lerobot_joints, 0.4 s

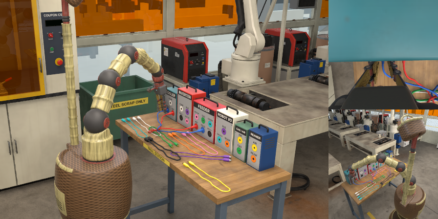R joints -35 37 18 66 -8 51 39, 673 418 66, 18 0 -98, 2 -100 0, 27. Torso joints 170. Base. Camera -619 -1742 958, 49 81 -34, 86 -51 1
{"j1.pos": -35.2, "j2.pos": 36.6, "j3.pos": 17.7, "j4.pos": 66.1, "j5.pos": -7.8, "j6.pos": 50.7, "j7.pos": 38.7, "grip.pos": 21, "t1.pos": 170.0, "forward.pos": 0.0, "left.pos": 0.0, "turn_left.pos": 0.0}

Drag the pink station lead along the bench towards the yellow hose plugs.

{"j1.pos": -33.1, "j2.pos": 24.6, "j3.pos": 20.0, "j4.pos": 76.8, "j5.pos": -7.7, "j6.pos": 50.4, "j7.pos": 41.2, "grip.pos": 21, "t1.pos": 170.0, "forward.pos": 0.2, "left.pos": 0.0, "turn_left.pos": 0.0}
